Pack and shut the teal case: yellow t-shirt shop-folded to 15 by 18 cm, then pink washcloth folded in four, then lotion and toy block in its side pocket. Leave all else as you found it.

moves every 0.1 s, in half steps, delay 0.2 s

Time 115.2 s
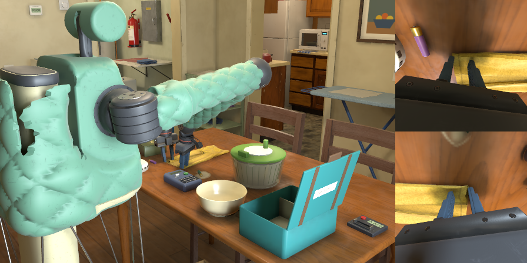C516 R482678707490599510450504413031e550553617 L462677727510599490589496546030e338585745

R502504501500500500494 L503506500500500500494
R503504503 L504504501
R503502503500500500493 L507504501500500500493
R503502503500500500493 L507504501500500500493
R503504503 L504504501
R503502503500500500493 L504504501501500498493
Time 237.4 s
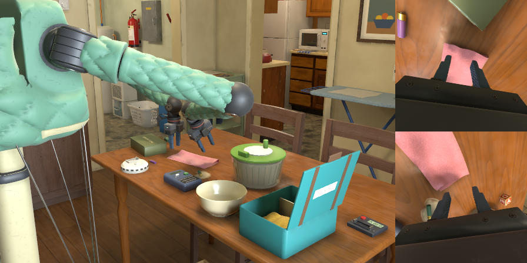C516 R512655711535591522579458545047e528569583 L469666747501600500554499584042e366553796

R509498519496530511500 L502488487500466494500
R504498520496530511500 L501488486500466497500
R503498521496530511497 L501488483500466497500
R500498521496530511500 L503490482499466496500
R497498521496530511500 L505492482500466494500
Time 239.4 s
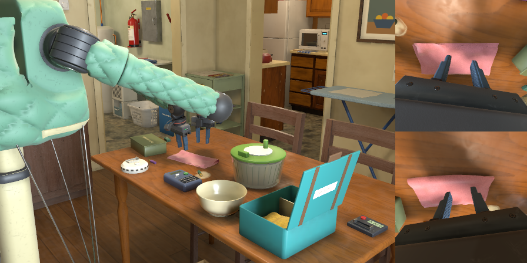C516 R504659740496599487584496445041e513584622 L482661725511599511436499576042e378566788

R486532502500518506500 L510520496500480497500
R485544492 L510538505
R488546486 L509546508
R491538487500500500500 L508538506e511522485
R496520493 L504522505e511510491
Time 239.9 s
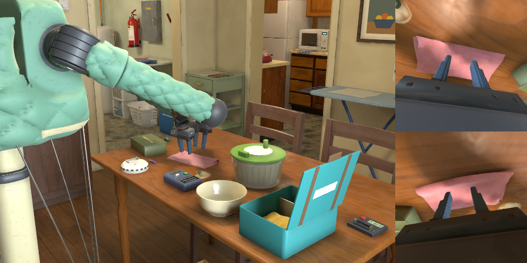C516 R500668741489598487576500434041e509590624 L485668724511599513425500566042e380573784

hold
hold
hold
hold
hold
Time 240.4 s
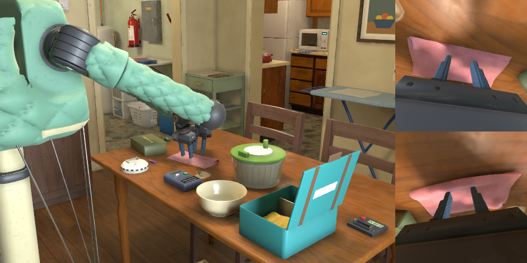C516 R500671741489598487575500434041e508591623 L486671725511599513425500566042e381574784

L500498497
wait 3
R499502498 L499502498
R500510500 L499510498
R503516500 L499516498
R503518500 L500520497
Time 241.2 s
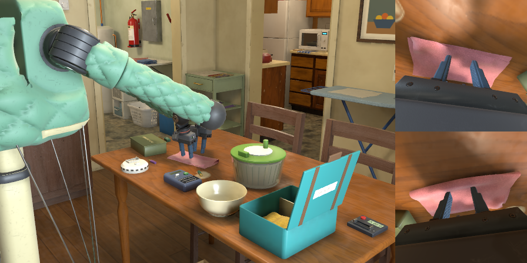C516 R500672741489598487575500434041e508592624 L486672725511599513425500566042e381574783

R502518499 L500516497
R500514500 L499512498
R499508498 L499508498
R499506498 L497508497
R499504498 L499506498
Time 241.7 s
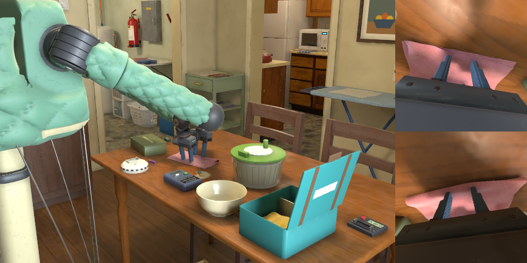C516 R500677741489598487575500434041e506593624 L486677725511599513425500566042e381577782

R499502498
L499502498
hold
hold
R499500498500500500497 L499502498500500500495
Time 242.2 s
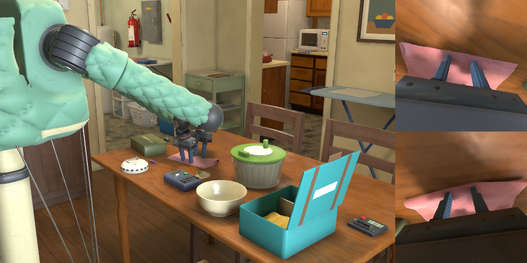C516 R500678741489599487576500434041e506594625 L486678725511599513425500566042e381578782

hold
hold
hold
R499500498500500500496 L499502498500500500497
hold
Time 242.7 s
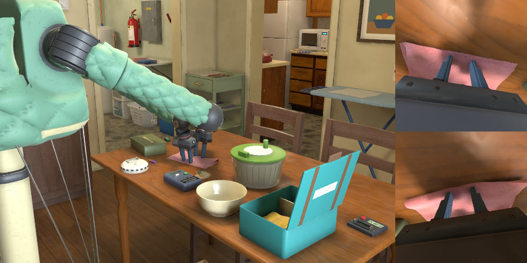C516 R500678741489599487576500435039e506594625 L486678725511599513425500566038e381578782

R500500497500500500497 L497500497500500500496
hold
hold
R499500498500502500496 L499502498502500499497
hold
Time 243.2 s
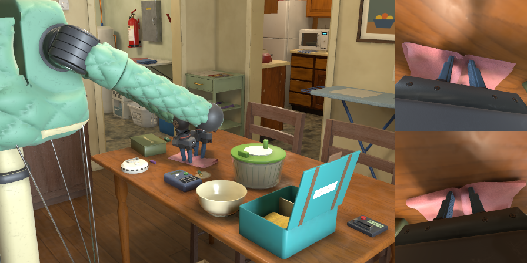C516 R500678741489598487576500435032e506594625 L486678725511599512425500566031e381578782

R499500498500500500500
hold
R500500497500500500497 L497500497500500500496
hold
hold
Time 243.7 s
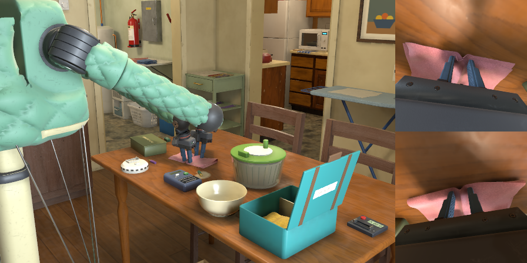C516 R500678741489598487575500434025e506594625 L486678725512598513425500566025e381578782

hold
R497500497500500500496 L499502498498500501497
hold
hold
hold
R500500497500500500497 L497500497503500500496
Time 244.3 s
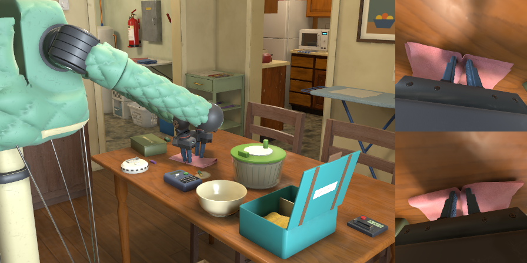C516 R500678741488598487575500434021e506594625 L486678725511599512425500566022e381578782

hold
L499502496500500500500
hold
R499500498500500500496 L499502498500500500497
hold
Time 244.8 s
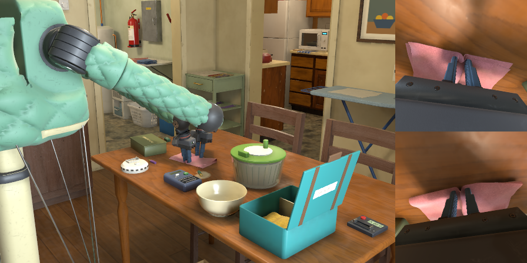C516 R500678741488598487575500434019e506594625 L486678725511598513425500566018e381578782

L497500497
hold
R499500498500500500497 L497502497500500500496
hold
hold
hold
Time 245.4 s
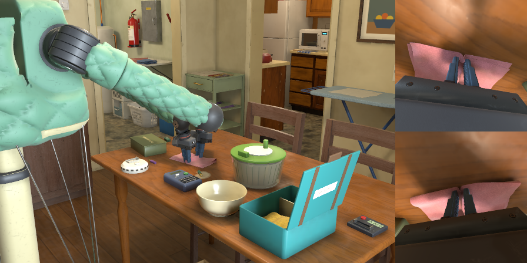C516 R500678741488598487576500434013e506594625 L486678725512598513425500566013e381578782

R500500497500500500496 L499500498498500501495
hold
R499500498500500500497 L497502497500500500497
hold
R500500497502500499497 L497500497
hold
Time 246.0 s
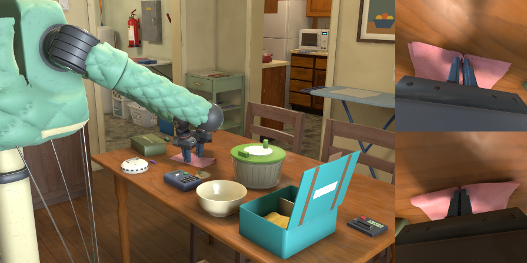C516 R500678741488598487576500435003e506594625 L486678725512598513425500566009e381578782

L497500497501500502497
R499500498500502500504
hold
hold
L497502497498500501497
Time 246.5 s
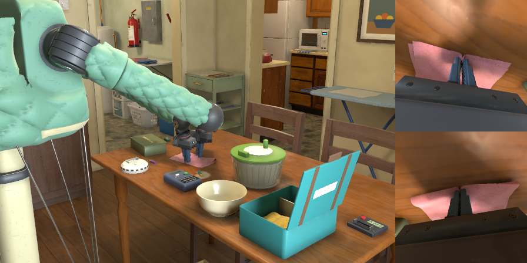C516 R500678741488598487575500434003e506594624 L486678725511598514425500566006e381578782

L497502497498500501504
L497500497500500500504
hold
hold
hold
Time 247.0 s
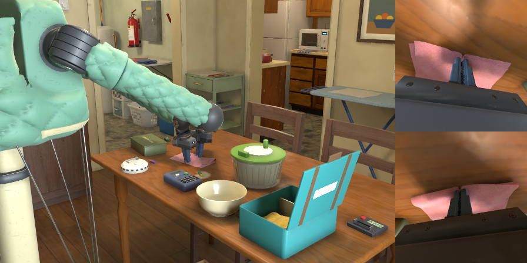C516 R500678741488598487575500434003e506594624 L486678725511598513425500566004e381578782

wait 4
R500494497 L497496497e509498495
R500490497 L497492497e509494498
R499482498 L497482497
R499474498 L497474497
R499466498 L500468497
R499466498 L500466497
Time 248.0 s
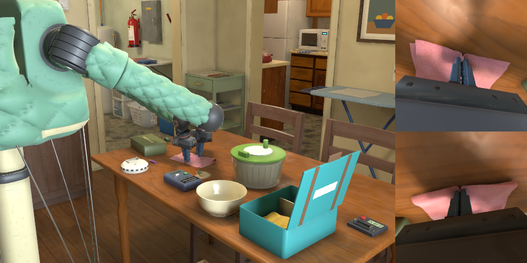C516 R500677741488598487575500434003e507593624 L486676725511598513425500566004e381576782

R500464497 L499462498
R500458497 L499458498
R499454498 L499456498e505484503
R497452500 L500452497e507478505
R497450500 L499450498e507478505
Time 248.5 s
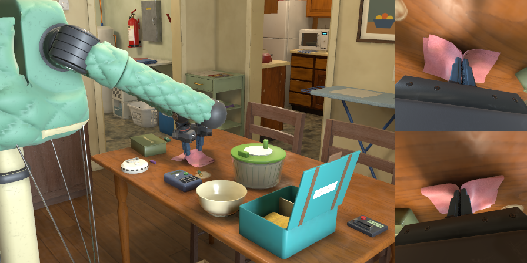C516 R500667741489599487575500434003e510589623 L486666725511598513425500566004e380571785

R499446498 L497446497e505478506
R500444497 L497446497e504482505
R500442497 L500444497e504480505
R500442497 L500442497e502478506
R497444497 L499442498e507474505
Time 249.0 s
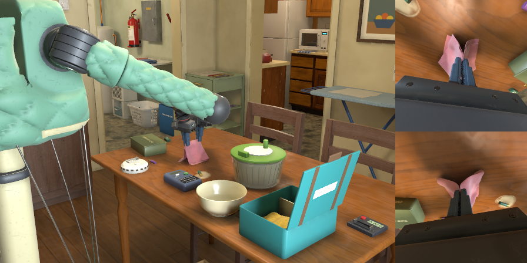C516 R500653741489599487575500434003e513583622 L486653725511598513425500566004e380564787

R499442496 L498440494498502501500
R498438489500502500500 L497440487
R495436473500504500500 L495438473500504500500
R494432457500504500500 L493432458500504500500
R494430444500504500500 L489428445500504500500e526474493
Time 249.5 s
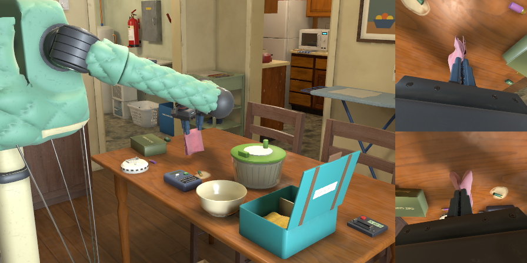C516 R500639740488599487574500433003e517578619 L486639723511599513425500567004e380557789

R492432436498506501500 L489432438500506500500e533470489
R490438431498506501500 L487440434e533480487
R491448429498504501500 L488448431501504502500
R491460429498504501500 L488458431500506500500
R490470431500506500500 L487470434498506501500
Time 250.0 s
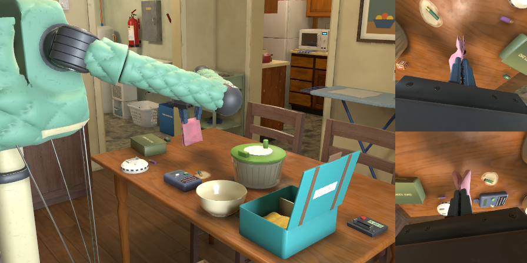C516 R498622724488599488571500430003e523573604 L483622709512598512428500570004e387550787

R489474430500506500500 L486476435498506501500
R488476425498506501500 L485476431
R487478424498506501500 L484476427500506500500e543496473
R487480421 L485478422500506500500
R489480417500504500500 L486478420500506500500
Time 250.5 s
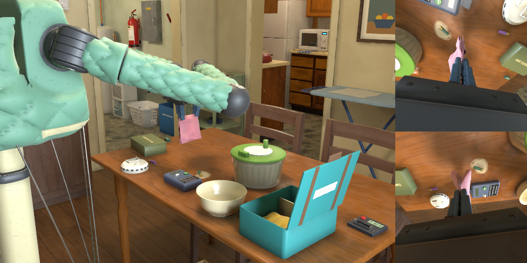C516 R496615706487598488568500427003e527571586 L480615691512599512431500573004e397549782

R487482413500506500500 L483482417500506500500
R485484410498508501500 L482484415500506500500
R483488408498506501500 L482484412500506500500
R485488407500506500500 L482486409497506500500e553506451
R484490403500506500500 L481488405497506500500
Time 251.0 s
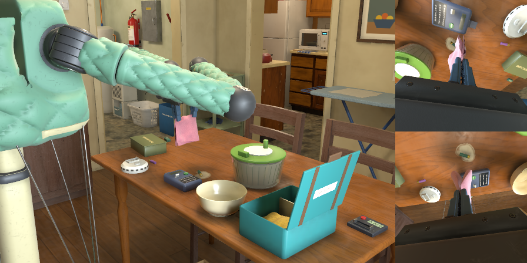C516 R493610683487599489564500423003e527569565 L477610669513598512436499577004e410550771

R483492408 L482492412500504500500
R486494420497504500500 L484494424500504500500
R489496438 L486496441
R490498458 L489496460
R493498480500502500500 L493498480500502500500
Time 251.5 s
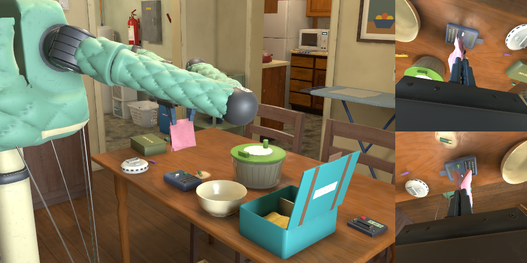C516 R490609660487599490561500421003e525565543 L473609647513599511439500579004e423552758

hold
hold
hold
hold
R497498500500500500500
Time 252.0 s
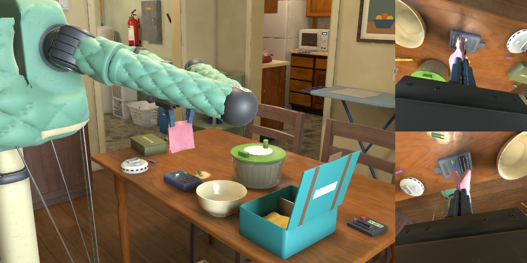C516 R489609656486599490560500420003e524564540 L472609643513599510440500580004e425552756

L496496501
R497498503 L494496502
hold
hold
hold
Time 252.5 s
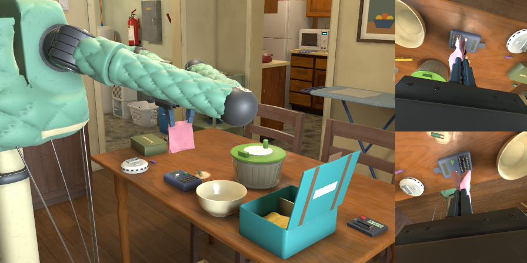C516 R489609656486598490560500420003e524564540 L472608643513599510440500580004e425552756

hold
hold
hold
hold
hold
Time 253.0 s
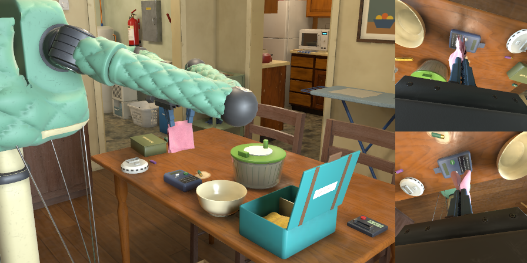C516 R489609656486598490560500420003e524564540 L472608643513599510440500580004e425552756

hold
hold
hold
B500498500
B501493500
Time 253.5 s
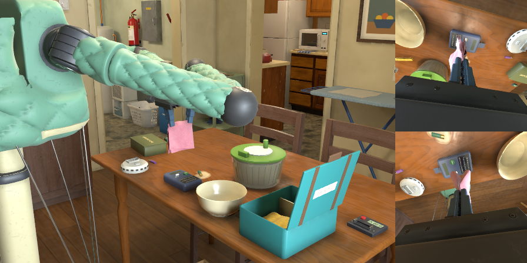C516 R489609656486598490560500420003e524564540 L472608643513599510440500580004e425552756

B501488500
B501484500
B502479500
B503474500
B503470500
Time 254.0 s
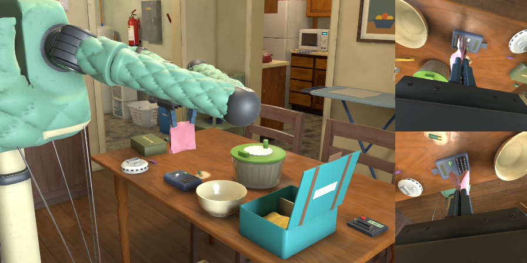C516 R493609652486598489560500420003e529564534 L476609639513599510440500580004e430552750

B503466500
B503462500
B503458500
B504456499
B504453499
